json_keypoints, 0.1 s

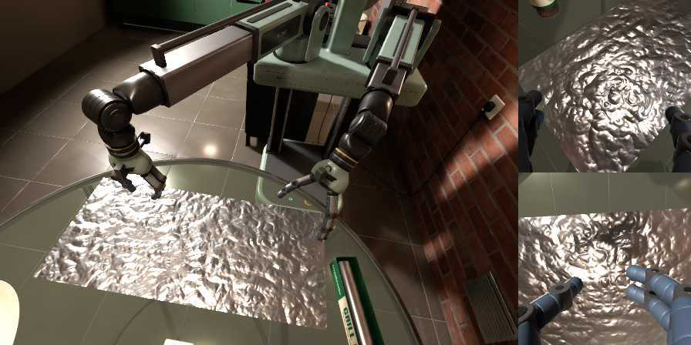R 643 -500 94, -1 -2 -100, 0 100 -2, 46, tips 0 -32 145, 12 31 146, -12 31 146. L 642 -95 105, 48 -41 -77, -70 -72 -5, 126, tips 0 75 145, 12 -74 147, -12 -74 147. Camera 975 -194 625, -65 -3 -76, -14 99 8
{"right": {"points": [643.7, -497.8, 213.7, 643.0, -533.0, 94.4, 643.0, -467.3, 93.1], "thumb": [0.0, -32.1, 145.2], "index": [11.5, 30.7, 146.2], "middle": [-11.5, 30.7, 146.2]}, "left": {"points": [584.0, -45.5, 198.2, 590.9, -147.1, 101.4, 692.6, -42.4, 109.1], "thumb": [0.0, 75.2, 145.4], "index": [11.5, -74.1, 146.5], "middle": [-11.5, -74.1, 146.5]}}

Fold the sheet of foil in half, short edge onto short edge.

{"right": {"points": [644.4, -497.6, 184.6, 644.1, -533.0, 65.3, 644.0, -467.1, 63.9], "thumb": [0.0, -32.0, 145.2], "index": [11.5, 31.2, 146.2], "middle": [-11.5, 31.2, 146.2]}, "left": {"points": [583.1, -43.8, 162.3, 589.7, -145.9, 66.0, 693.1, -43.1, 74.9]}}
